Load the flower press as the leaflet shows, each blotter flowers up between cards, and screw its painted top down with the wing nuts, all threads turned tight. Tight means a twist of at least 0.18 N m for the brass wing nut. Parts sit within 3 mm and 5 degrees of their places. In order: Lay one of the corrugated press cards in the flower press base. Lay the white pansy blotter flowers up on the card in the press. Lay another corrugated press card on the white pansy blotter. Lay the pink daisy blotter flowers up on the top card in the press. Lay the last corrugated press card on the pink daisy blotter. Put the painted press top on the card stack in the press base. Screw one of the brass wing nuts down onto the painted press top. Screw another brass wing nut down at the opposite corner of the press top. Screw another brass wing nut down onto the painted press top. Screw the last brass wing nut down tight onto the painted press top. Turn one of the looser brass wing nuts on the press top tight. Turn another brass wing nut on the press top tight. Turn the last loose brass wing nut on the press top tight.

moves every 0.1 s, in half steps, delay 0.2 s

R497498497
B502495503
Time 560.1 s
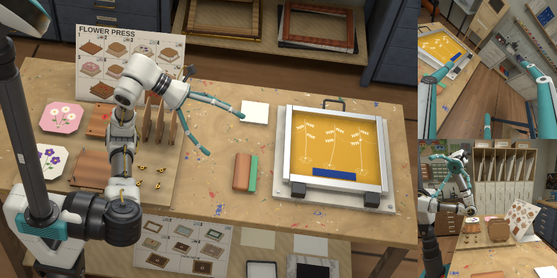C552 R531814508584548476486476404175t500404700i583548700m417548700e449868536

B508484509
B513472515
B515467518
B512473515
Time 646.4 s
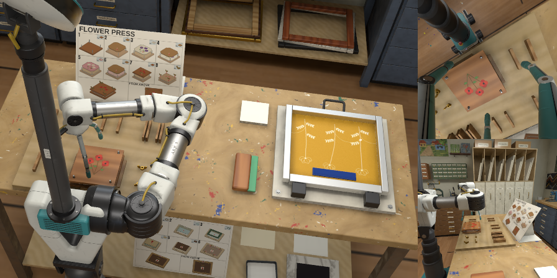C552 R413898542499600500462500593175t500405699i582548699m419547700e504840541

Rt500512500i491494500m510494500
Rt500512500i491494500m510494500
Rt500512500i490495500m510494500
Rt500512500i490495500m510494500
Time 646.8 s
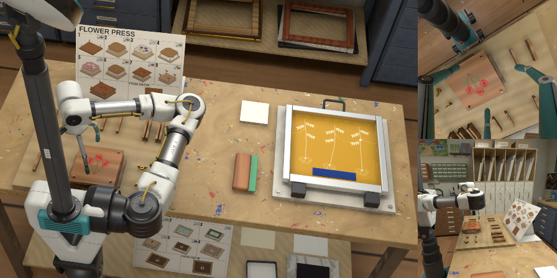C552 R413898542500600500462500593141t500423700i568539700m435537700e503839541

R497500500t500512500i490495500m510494500
Rt500512500i490494500m510494500
Rt500512500i490494500m510494500
Rt500512500i490494500m510494500
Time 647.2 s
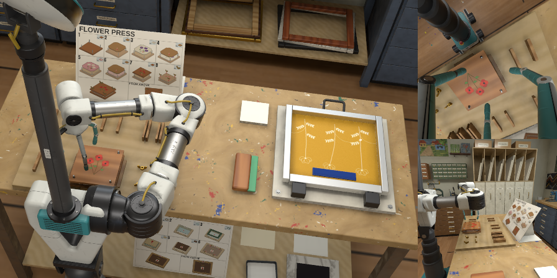C552 R413898542500600500462500593113t500438700i556533700m447531700e503839541

Rt500512500i490494500m510494500
Rt500512500i490494500m510494500
Rt500512500i490494500m511494500
Rt500512500i490494500m511494500
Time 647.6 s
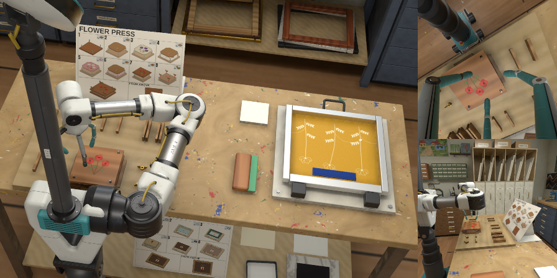C552 R413898542500600500462500593081t500454700i543525700m460523700e503840541

Rt500512500i490494500m511494500 B491500500
Rt500512500i489494500m511494500 B476500500
Rt500505500i489494500m505497500 B462500500
Rt500505500i495497500m505497500 B455500499
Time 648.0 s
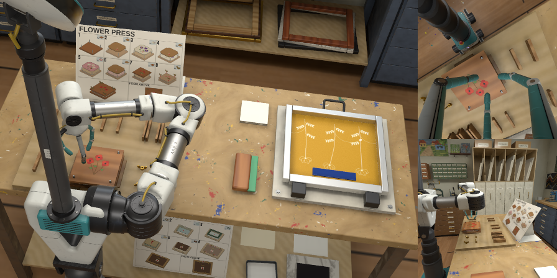C552 R413899538500600499462501593045t500473700i528516700m476514700e503840536

Ri496497500 B457500499
Rt500506498i495497498m506496498 B468500500
Rt500500499i498499500m501500500 B484500500
Rt500499500
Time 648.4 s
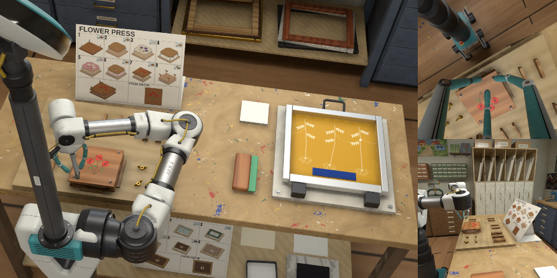C552 R411898521500600500462500593033t500478700i521512700m481511700e501840522

Rt500498501
hold
Rm499500500
hold
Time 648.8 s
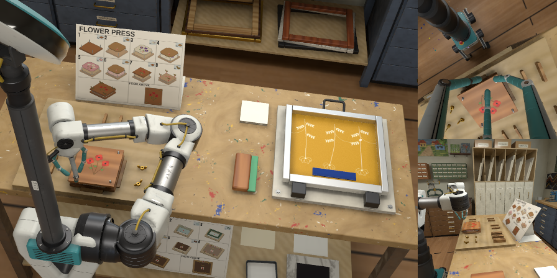C552 R410898520500600500462500593032t500478699i520511700m481511700e500840518

hold
R516500501500478500500
R533500502500450500500e539504486
R553502507500414500500e561490477
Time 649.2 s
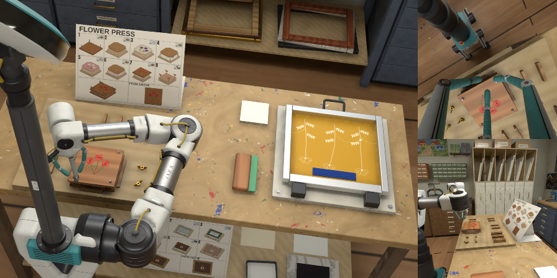C552 R410898520500600500462500592032t500478699i520511700m481511700e500840518

R564504506500386500500e569490471
R576504508500368500500
R583504509500360500500
R589506512500358500500
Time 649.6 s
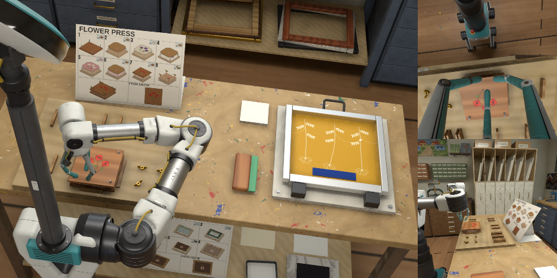C552 R419899521500600500423500564032t500478699i520512700m481511700e508839516

R591506512500356500500
R594506512501356499500
R594508512501356499500
R593514510501356499500
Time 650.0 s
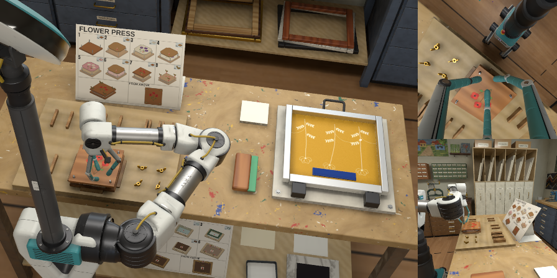C552 R434900523499600500401499488032t500478699i520512700m481511700e522843509

R590520510501360499500e573524436
R583528509501378499500
R576536508501404499500
R566544508500440497500
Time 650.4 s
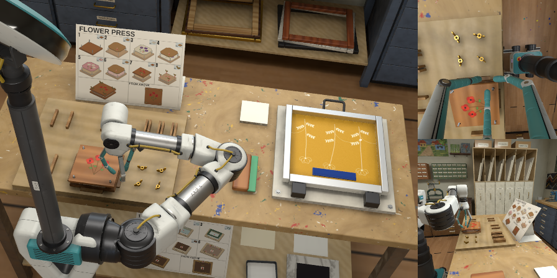C552 R452903525499600500447500415032t500478699i520512700m481511700e537849496

R553546507
R534534504
R516518501500496500500
hold
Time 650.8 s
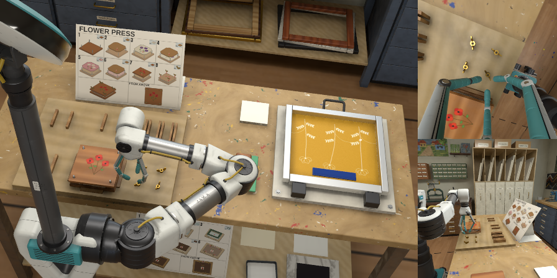C552 R461910527500600500470500405032t500478699i520512700m481511700e542852490

hold
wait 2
R496498499501498499500
R496500499501496499500
R497516497
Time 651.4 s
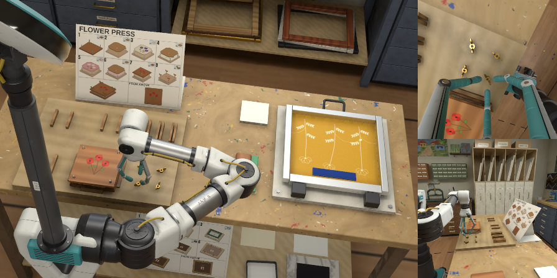C552 R462912527500600500471500404032t500478699i520512700m481511700e544853488

R498534496
R500544494
R500540497t500502500i497498500m503499500
R497526497t500504500i495497500m505498500
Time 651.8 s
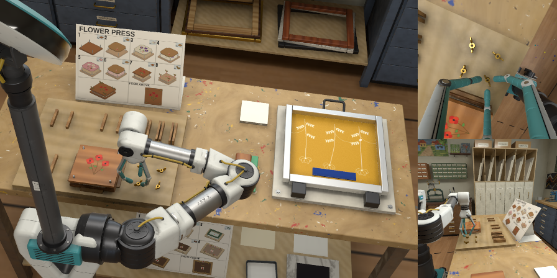C552 R462915527500600500473500404032t500478699i520512700m481511700e544855488

Rt500504500i495497500m504497500
Rt500504500i495497500m504497500
R499500499t500504500i495497500m504497500
Rt500504500i495497500m505498500
